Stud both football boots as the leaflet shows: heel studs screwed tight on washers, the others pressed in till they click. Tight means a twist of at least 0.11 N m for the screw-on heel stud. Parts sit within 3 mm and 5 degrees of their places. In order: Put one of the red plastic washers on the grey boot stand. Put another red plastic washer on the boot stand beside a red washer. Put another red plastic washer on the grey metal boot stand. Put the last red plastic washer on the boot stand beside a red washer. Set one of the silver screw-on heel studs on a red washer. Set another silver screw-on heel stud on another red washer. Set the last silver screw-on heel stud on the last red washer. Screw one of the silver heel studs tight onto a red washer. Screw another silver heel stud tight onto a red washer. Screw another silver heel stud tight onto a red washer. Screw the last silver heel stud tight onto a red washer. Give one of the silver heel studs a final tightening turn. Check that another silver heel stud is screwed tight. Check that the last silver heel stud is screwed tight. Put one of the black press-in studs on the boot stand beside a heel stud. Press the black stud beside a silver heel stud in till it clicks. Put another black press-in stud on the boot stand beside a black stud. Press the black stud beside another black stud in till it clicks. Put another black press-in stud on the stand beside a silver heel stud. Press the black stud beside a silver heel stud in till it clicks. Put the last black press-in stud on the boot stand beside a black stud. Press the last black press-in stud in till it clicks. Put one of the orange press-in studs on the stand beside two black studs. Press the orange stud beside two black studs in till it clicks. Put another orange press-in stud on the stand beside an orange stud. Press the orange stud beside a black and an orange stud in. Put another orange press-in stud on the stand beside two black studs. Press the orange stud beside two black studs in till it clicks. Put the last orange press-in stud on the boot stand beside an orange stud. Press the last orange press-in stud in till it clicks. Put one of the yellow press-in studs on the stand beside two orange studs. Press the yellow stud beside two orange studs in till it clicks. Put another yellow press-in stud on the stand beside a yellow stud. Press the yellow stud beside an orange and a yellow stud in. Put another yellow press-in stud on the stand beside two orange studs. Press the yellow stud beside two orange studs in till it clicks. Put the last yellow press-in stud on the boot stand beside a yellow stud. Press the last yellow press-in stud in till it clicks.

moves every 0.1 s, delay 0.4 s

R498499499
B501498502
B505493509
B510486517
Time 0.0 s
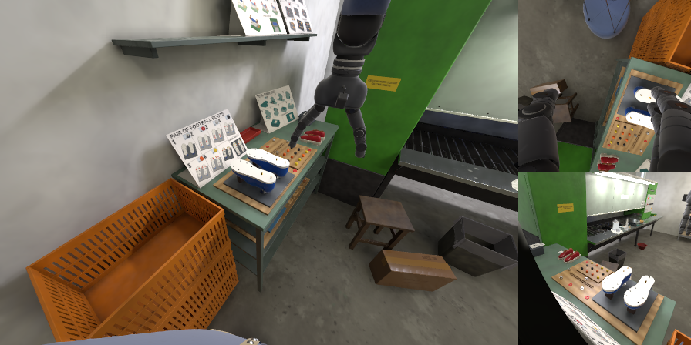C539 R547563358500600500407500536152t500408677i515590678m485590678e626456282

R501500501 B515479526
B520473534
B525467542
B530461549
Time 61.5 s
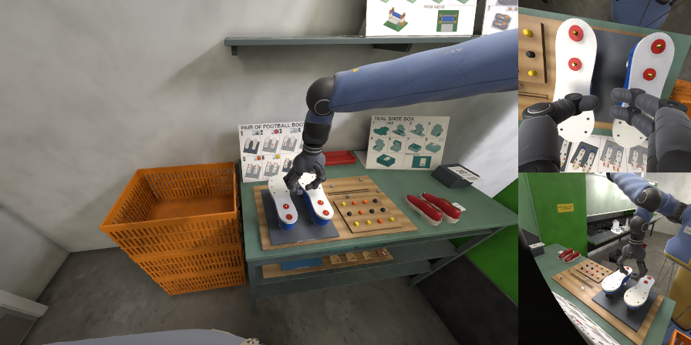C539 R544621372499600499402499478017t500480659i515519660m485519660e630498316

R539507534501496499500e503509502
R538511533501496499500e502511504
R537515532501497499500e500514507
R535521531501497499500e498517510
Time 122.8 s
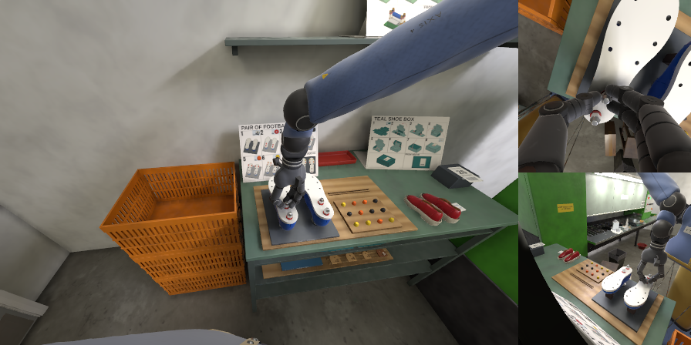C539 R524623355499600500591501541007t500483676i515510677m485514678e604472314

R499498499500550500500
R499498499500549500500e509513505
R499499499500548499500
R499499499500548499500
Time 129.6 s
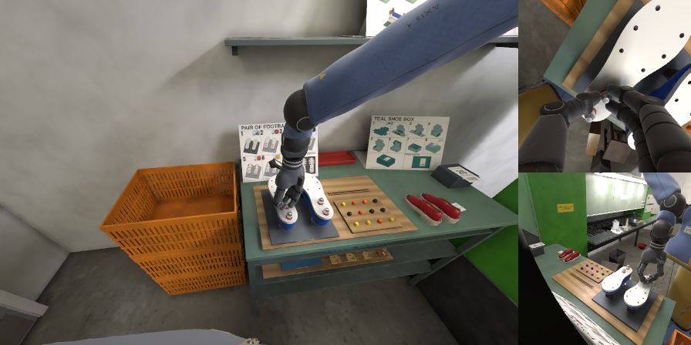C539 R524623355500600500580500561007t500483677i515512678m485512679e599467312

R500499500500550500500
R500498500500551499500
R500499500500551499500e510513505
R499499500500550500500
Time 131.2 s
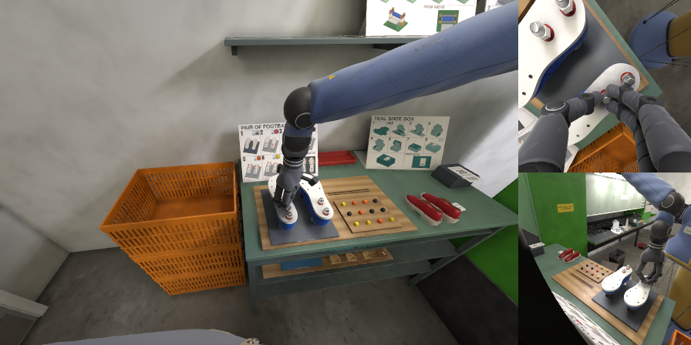C539 R525623356500600500432500426004t500485676i515511678m485512678e616489319

R498499498500548500500
R498498498500549499500e504510503
R498498499500549499500
R498498499500548500500e505512503
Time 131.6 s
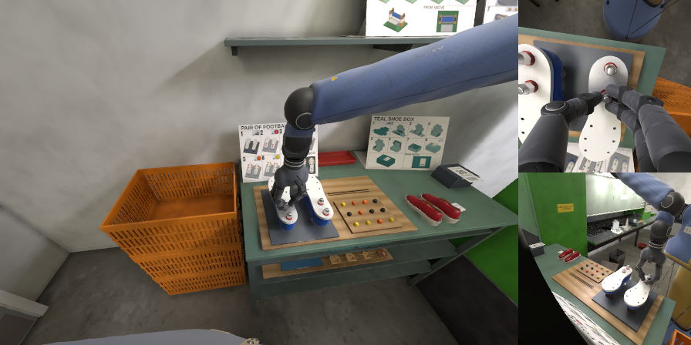C539 R525624355500600500401500489004t500485676i515511678m485512678e619494321

R498498499500548500500
R498498499500536500500
R498498499500517500500
hold
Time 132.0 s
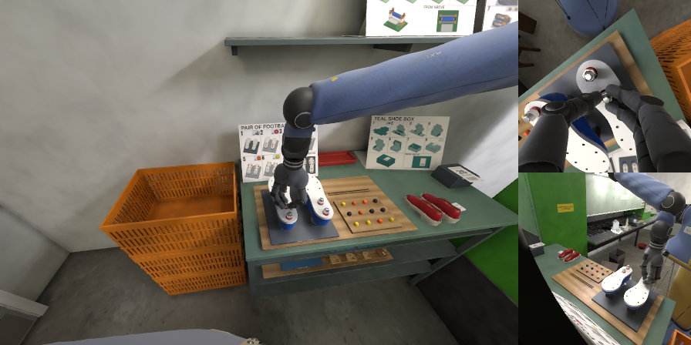C539 R525623355500600500418500557004t500485676i515511678m485512678e620498322

Rt500510496i500492497m500493497
Rt500509497i500493497m500494498
hold
hold
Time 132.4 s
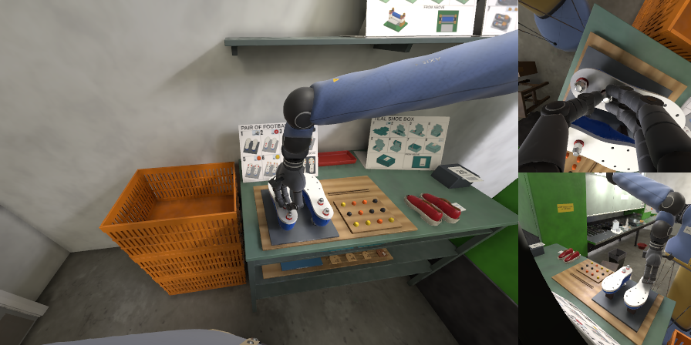C539 R525624355500600500448500586004t500485676i515511678m485512678e622502323

R499498500i500493497
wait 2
R499497499500499500500t500507497i500495498m500495498
R499495500500496500500t500502499i500498499m500499499e500495497
R499492500500480500500t500499500i500501500m500501500e498488495
R499488500500463500500t500498500i500502500m500502500
R499489500500453500500t500497500i500503500m500504500
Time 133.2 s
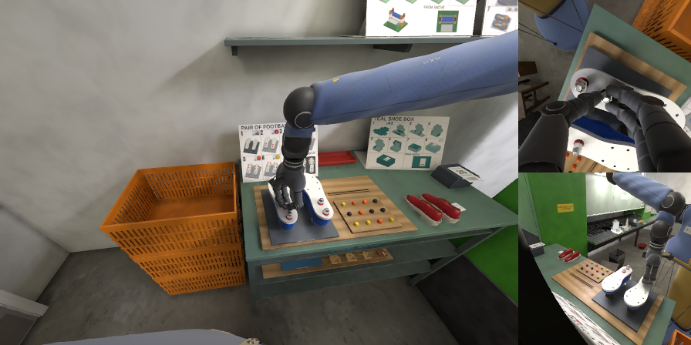C539 R525624355500600500448500585005t500484677i515511678m485512678e622502323

R499496500500451500500t500493500i500509500m500507500e497490496
R499499501500451500500t500495500m500507500e496488496
R499499501500451500500
R498499500500450500500i500502500
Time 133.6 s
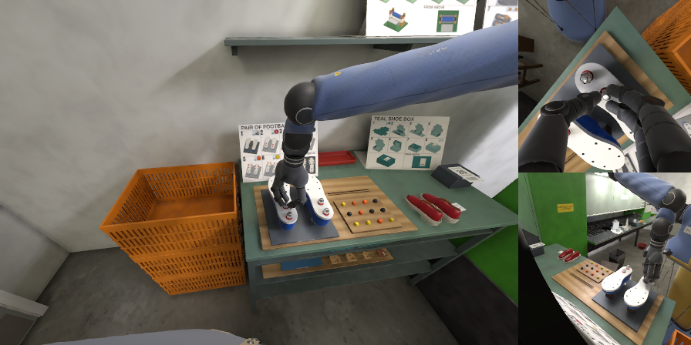C539 R525620355500600500420500560008t500483677i515513679m485513678e621497321

R499499500501450500500e495491497
R499499500501451500500
R498498500500451500500e494490497
R498499500500450500500
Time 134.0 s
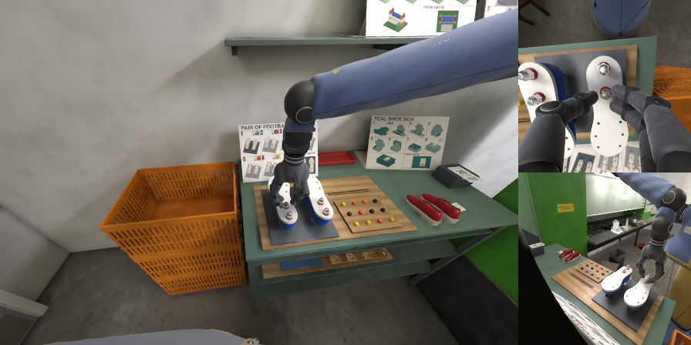C539 R525620355500600499400500491020t500478677i515521679m485520678e619492320

R498499501500450500500e493489497
R498499500500451500500
R497498500500451500500
R497499499500451500500e493489496
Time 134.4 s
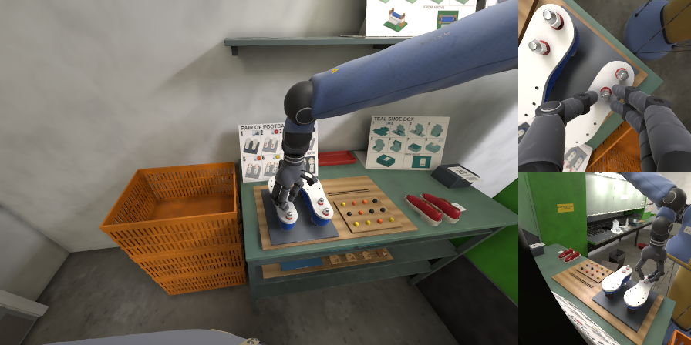C539 R525620356500600500432500427021t500477677i515521679m485521678e617488318

R498499499501451500500
R498499499501450500500
R497498499500450500500e492489496
R498499499500451500500
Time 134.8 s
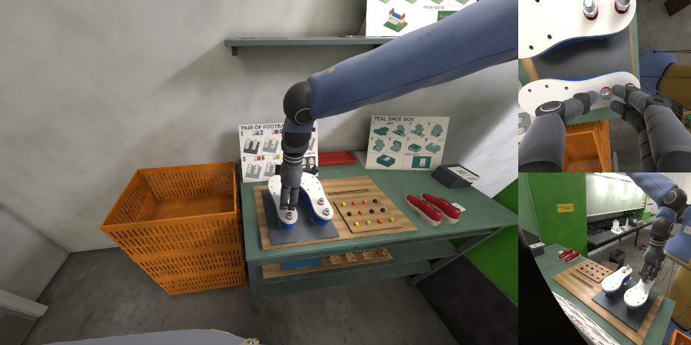C539 R524620356500600500499500400021t500477677i515521679m485521678e614483317

R498499499500451500500e492488496
R499499498500451500500
R499499498500451500500
R498499498500451500500e491489495
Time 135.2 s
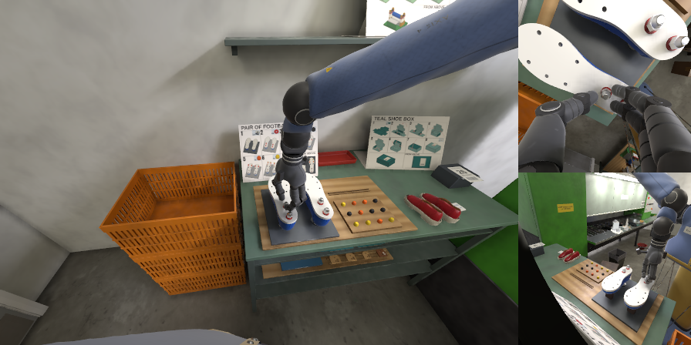C539 R524620356500600500567500426021t500478677i515521679m485521678e609478315

R499499499500450500500
R498498499500450500500
R499499498500451500500e491490496
R499501498500451500500
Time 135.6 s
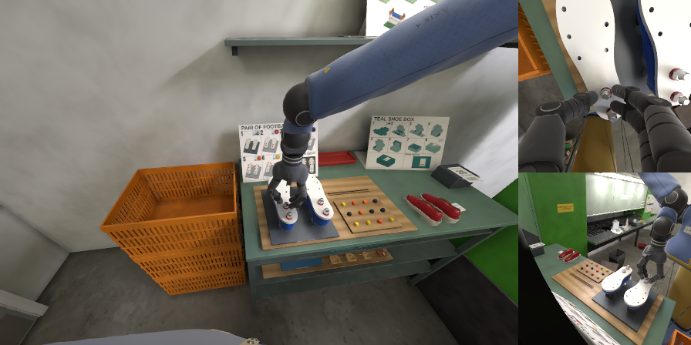C539 R524620356500600500599500489021t500477677i515521679m485521678e606473314

R499503499500451500500e489492497
R500506499500451500500
R500506499500454500500t500505500i500495500m500496500
R500503500500471500500t500506500i500494500m500495500
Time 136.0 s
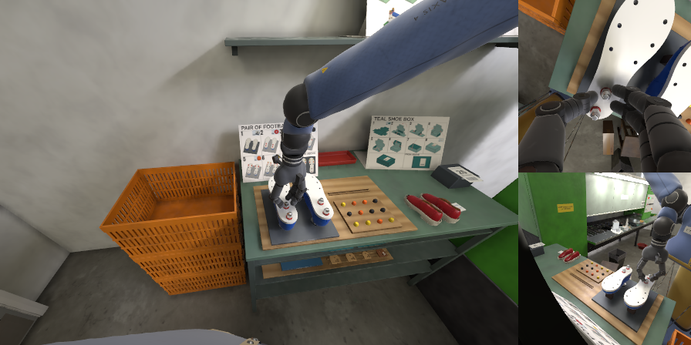C539 R524620355500600500581500559021t500478677i515521679m485521678e601467311

R499500500500491500500t500506500i500494500m500495500
R498499499500506500500t500506500i500494500m500495500e501501502
R498499499500517500500t500501499i500494499m500495500
R498500500500530500500i500494499m500499500
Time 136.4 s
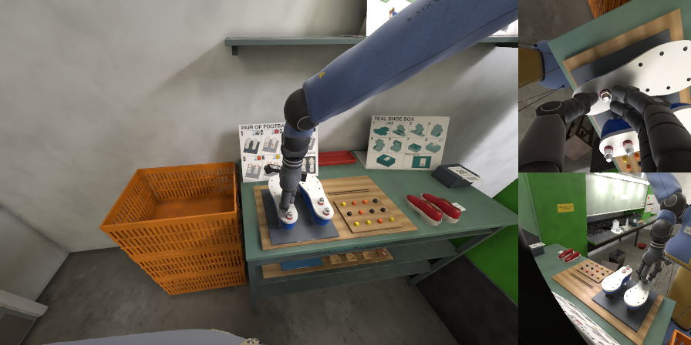C539 R525623355500600500526500597017t500480677i515519679m485519678e596464310

R498500501500542500500t500505498i500497499m500498499e511512505
R498499500500548500500t500511497i500496498m500495498
R498499500500548500500t500515494i500494497m500491496
R499499500500549500500t500515494i500492496m500491496e511512506
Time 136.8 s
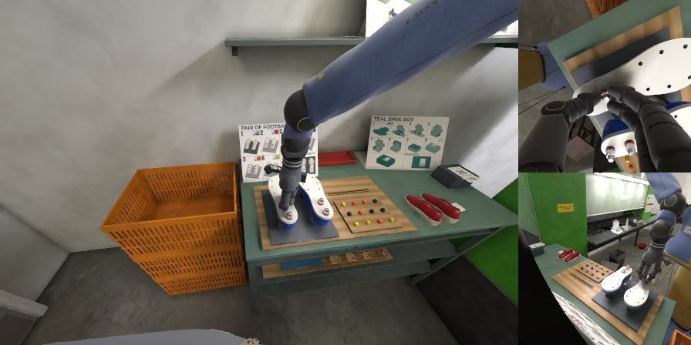C539 R524623355500600500539500592008t500483677i515513679m485515679e596464311

R499499500500550499500m500491496
R499499500500550499500
R499499500500550499500e510514506
R500499500500550500500
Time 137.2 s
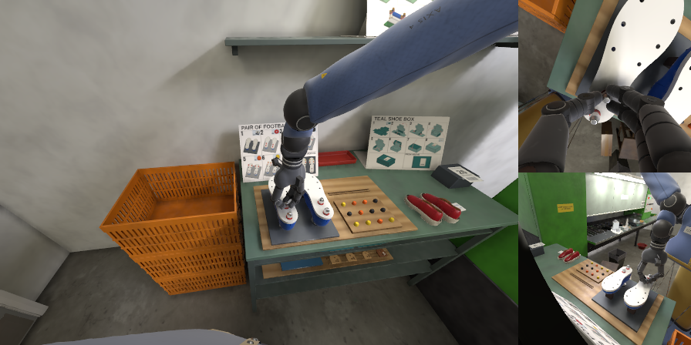C539 R524623355499600500589501546005t500485677i515511678m485514678e602469313

R500498500501550500500e510513504
R500499499500551499500
R499499499500551499500
R499499499500550500500e509513504
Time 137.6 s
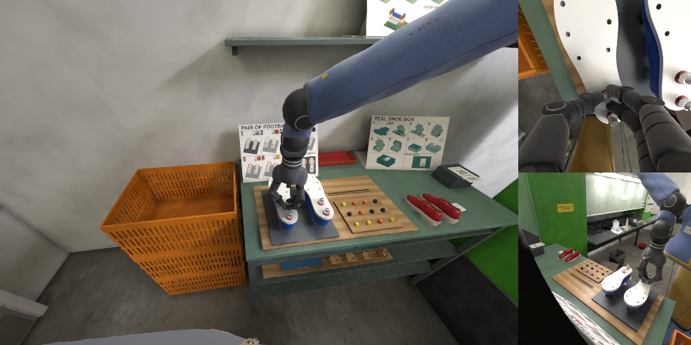C539 R524623356500600500596500473004t500486676i515511678m485513677e605474315

R500498499500550500500
R499498498500549500500
R499499498500548500500e508512504
R499499498500548500500
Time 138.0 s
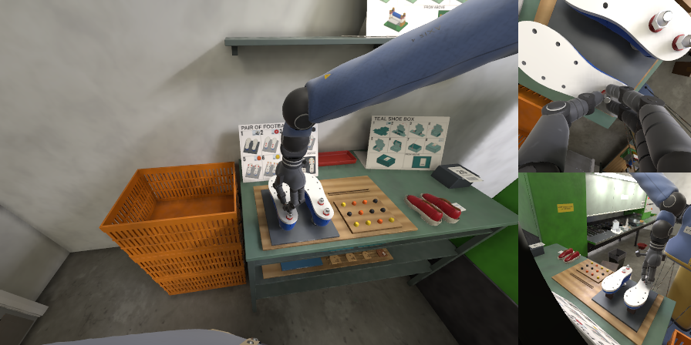C539 R524623356500600500552500415004t500486676i515511677m485513677e610480317

R498498498499548500500
R498498498499548500500e507513504
R498499498500548500500
R498498498500549499500e506511504
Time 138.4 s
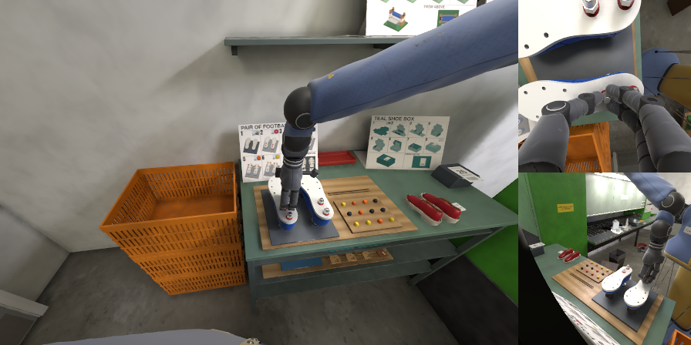C539 R525623356500600500482500402004t500486676i515511677m485513677e614485318

R497498498500548500500
R497499498500548500500e506512503
R497498499500548500500
R497498499500548500500e506512503
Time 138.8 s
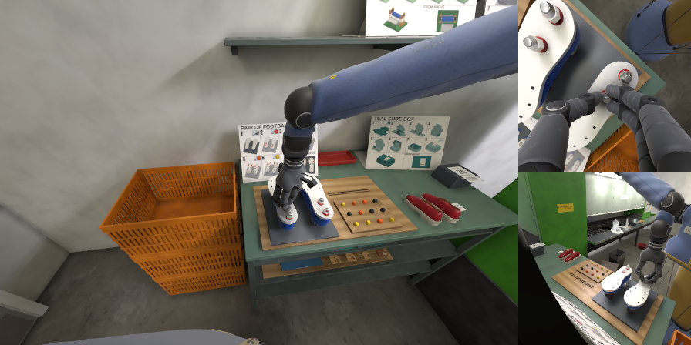C539 R525623356500600500421500438004t500486676i515511677m485513677e617490319

R497499499500548500500
R497498499500548500500e506512503
R497498499500548500500
R497499500500548500500e505510502
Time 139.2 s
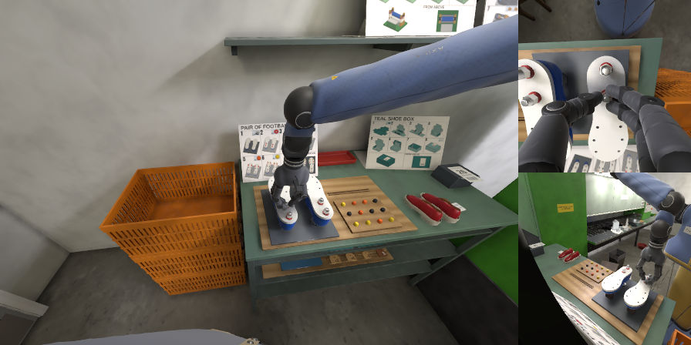C539 R525623355500600500400500505004t500486676i515511677m485513677e619495321

R497498500500538500500
R497498500501519500500
hold
hold
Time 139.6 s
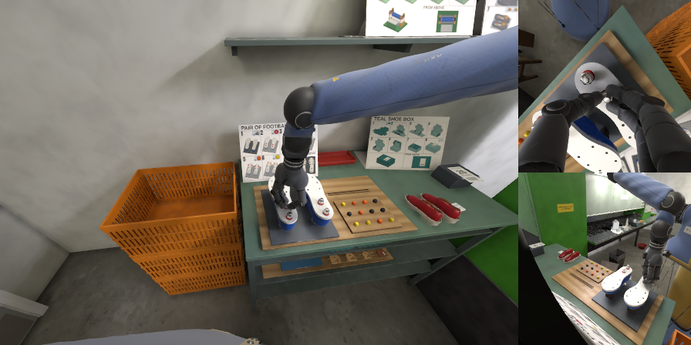C539 R525623355500600499428500569004t500486676i515511677m485513677e622500322

hold
R498497501500499500500t500509497i500495499m500494498
R498496501500495500500t500502500i500499500m500499500
R498493501500479500500t500499500i500501500m500501500
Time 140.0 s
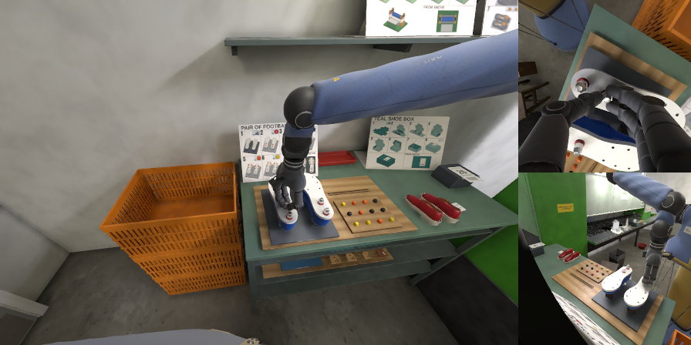C539 R525623355500600500448500586004t500486676i515511677m485513677e622501323

R499490501500462500500t500498499i500502499m500503500e498486494
R499491501500453500500t500497499i500504499m500504500e497484494
R499495500500451500500t500494500i500508500m500506500e496488496
R498498500500450500500e497490497
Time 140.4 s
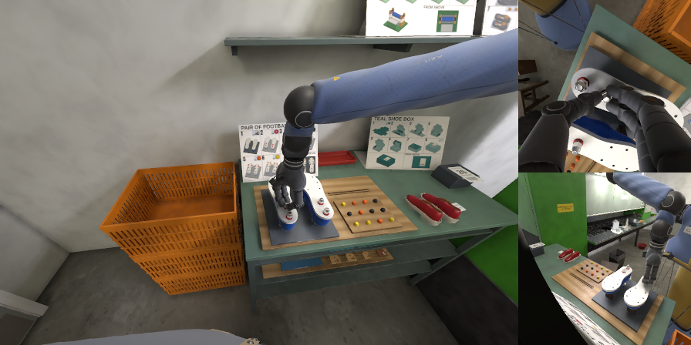C539 R525623355500600500443500582005t500484677i515511678m485513678e622501323

R499499501500450500500i500506501
R499499501500451500500
R498499500500451500500m500501501e494490497
R498498500501451500500
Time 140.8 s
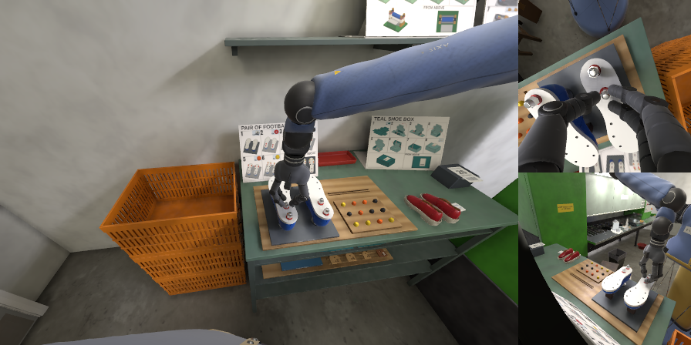C539 R525620355500600499404500528014t500480677i515516677m485518677e621495321

R498498500501450500500e495489496
R498499500500450500500
R498499500500450500500e493489497
R498499500500451500500
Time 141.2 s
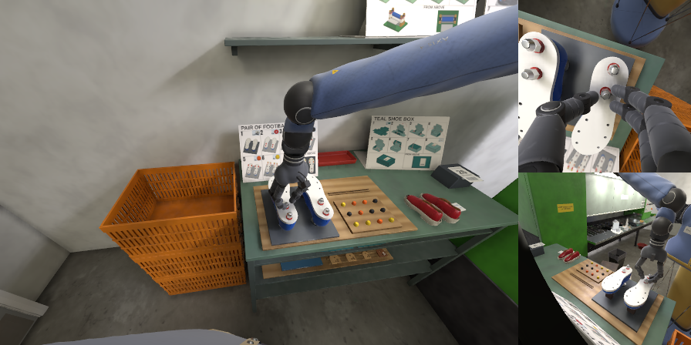C539 R525620356500600499410500456019t500478677i515520678m485520678e618491319

R498499500500451500500
R498499500500451500500e493490496
R497498499500451500500
R497498498500451500500
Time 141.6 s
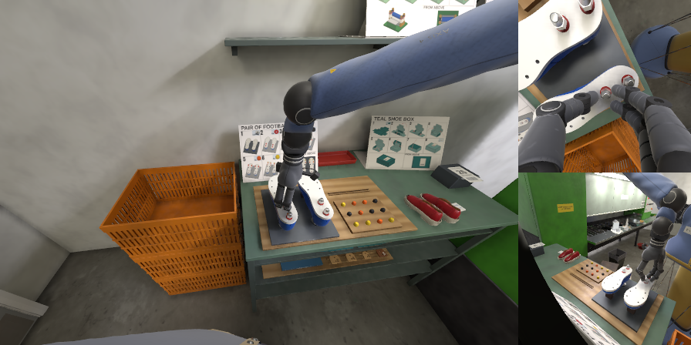C539 R525620356500600500464500407019t500478677i515520678m485520678e615486318

R497499499500451500500e492489497
R498500499500450500500
R498499499500450500500e493488495
R499498499500451500500
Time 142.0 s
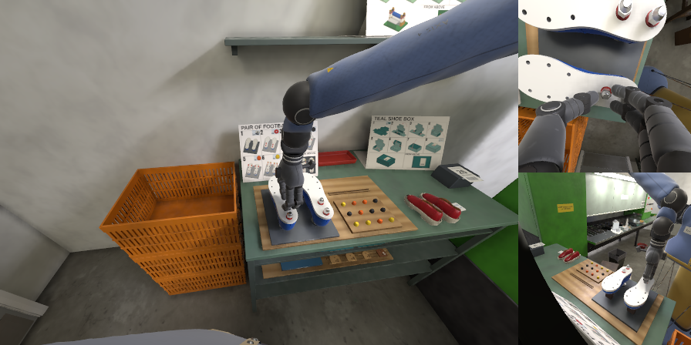C539 R524620356500600500535500406019t500478677i515520678m485520678e612481316

R499499498500451500500e493489495
R498499498500451500500
R498499498500451500500e492489495
R499499499500450500500
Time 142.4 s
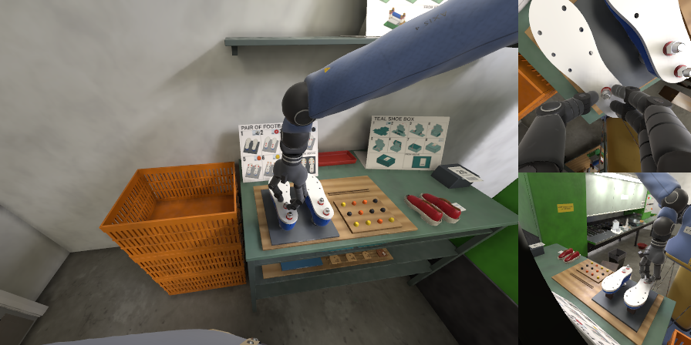C539 R524620356500600500589500455019t500478677i515520678m485520678e608475315

R499499499500450500500e492490496
R499501498500451500500
R500503499500451500500e491492497
R500505499500451500500
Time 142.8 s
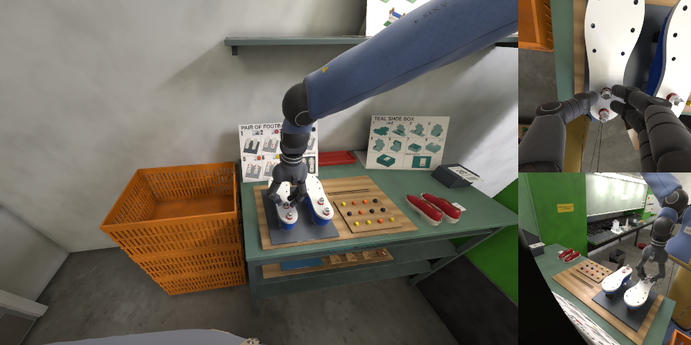C539 R524620355500600500597500526019t500478677i515520678m485520678e603470312

R499506499500454500500t500505500i500496500m500495500e490495500
R500504499500471500500i500495500m500494500e494497501
R499501500500491500500t500505500m500494500e499500501
R499499500500507500500i500495500m500494500
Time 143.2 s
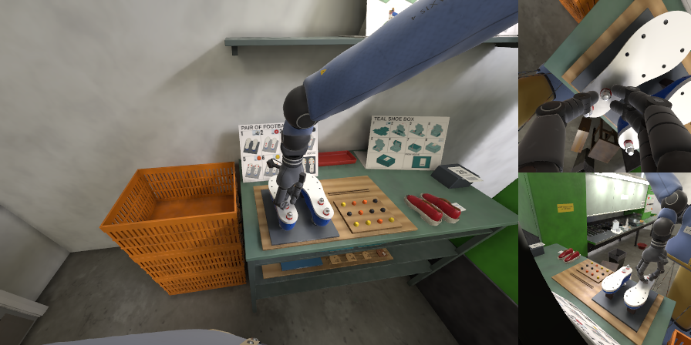C539 R524621355500600500554500584019t500478677i515520678m485520678e599466311

R498499499500517500500t500500499i500495500m500499499
R498499500500531500500i500495500
R497499500500543500500i500495500e511512506
R498499500500549500500t500505499i500498499m500496499
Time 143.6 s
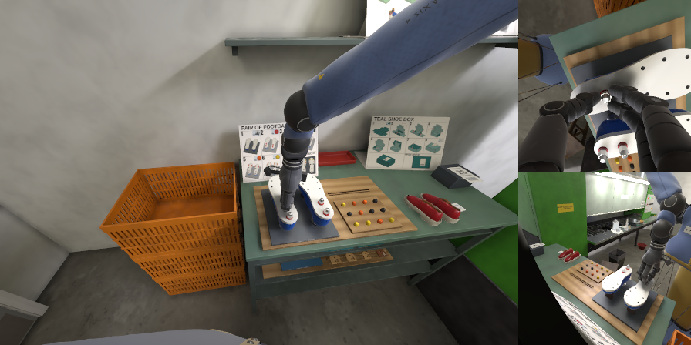C539 R525623355500600500524500597011t500482677i515516678m485516679e596464310

R498499500500550500500t500510497i500497498m500491498e512513506
R498499500500550500500t500514495i500494496m500488496
R498499500500550500500i500493496e510513506
R499499500500550500500i500493497m500489495
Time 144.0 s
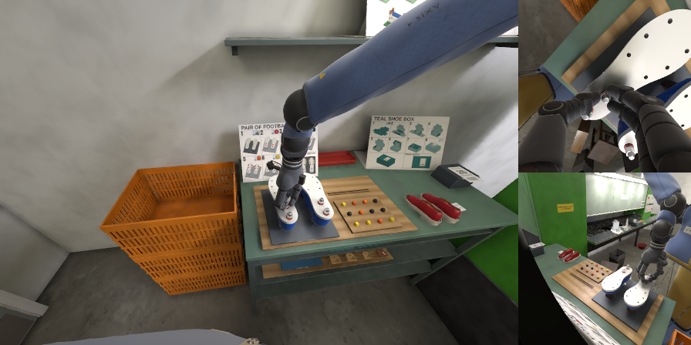C539 R524623355500600500568500573009t500482676i515511678m485515678e599467312

R499500500500550499500m500488496
R499500500500550499500i500496499e509514506
R499500500500550500500m500489496
R499500500500550500500e510514505
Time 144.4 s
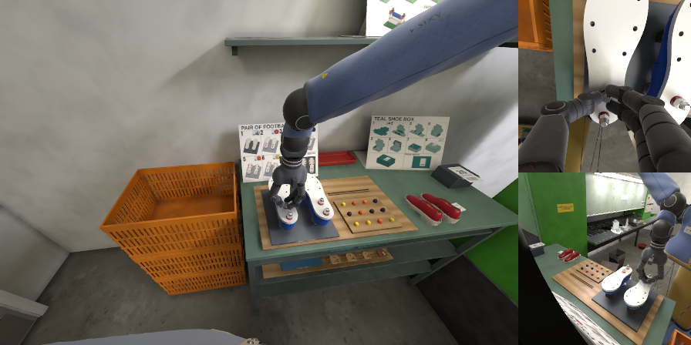C539 R524623356499600500600501508003t500486676i515509676m485513678e604472314

R500500499500550500500
R499500499500550499500e508513506
R499500499500550500500
R499500499500550500500e508513505
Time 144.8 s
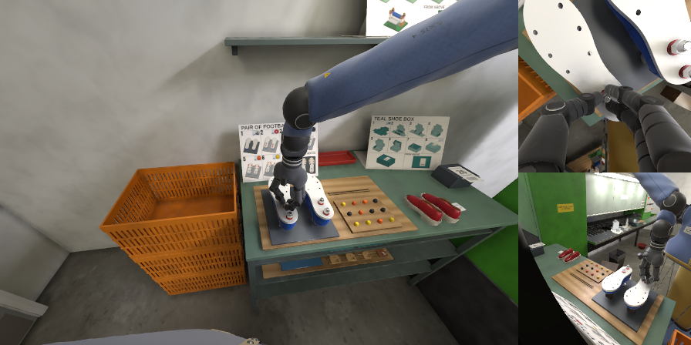C539 R524623356500600500579501438002t500486676i515509676m485512678e609478316

R499501499500550500500
R499500498499550500500e506515505
R499500498499550500500t500507498i500498500m500492497
R498501498500549500500t500504499i500500501m500494498e507514504
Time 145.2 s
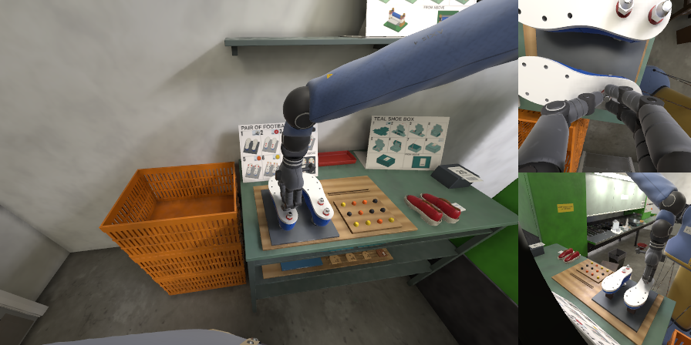C539 R525623356500600500516501401002t500486675i515509676m485512678e612483318

R498501498500548500500t500503499i500502501m500496498
R498501498500548500500e507513504
R498501499500548500500
R498501499500548500500
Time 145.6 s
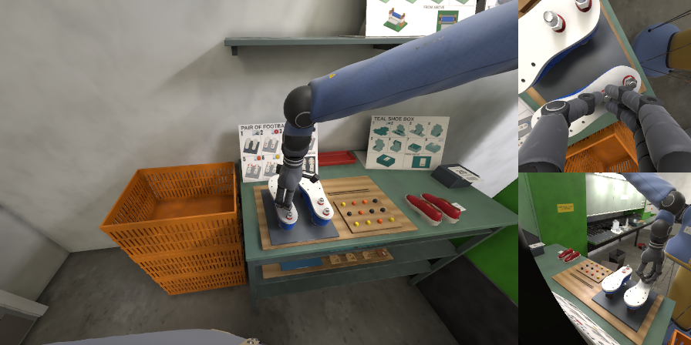C539 R525623356500600500445500417002t500486676i515509677m485511678e616488319

R498501499500548500500e506513503
R498501498500548500500
R497500498500547500500
R498500499500547500500m500496499e505513504
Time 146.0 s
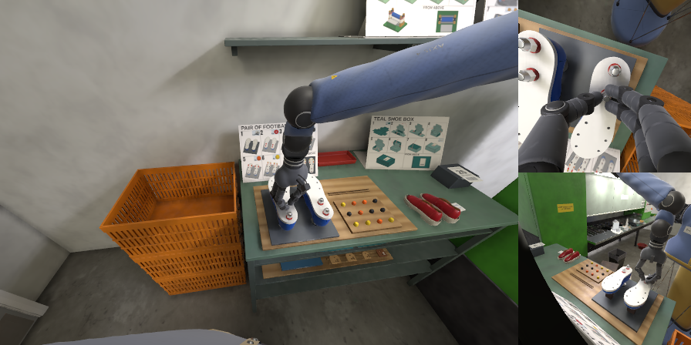C539 R525623356500600500404500473003t500485676i515509677m485511677e618493321

R498501499500548500500
R497501499500548500500e504511503
R497501499500548500500
R497501499500548500500e503511503
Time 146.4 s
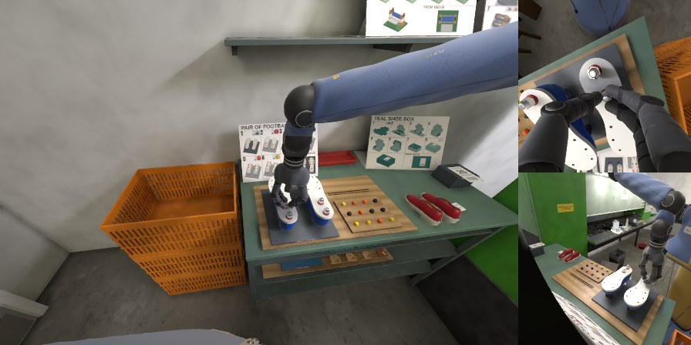C539 R525623355500600500409500542003t500485676i515509677m485511677e621498322

R498501500500536500500
R499502500500517500500i500504502m500493497
hold
hold
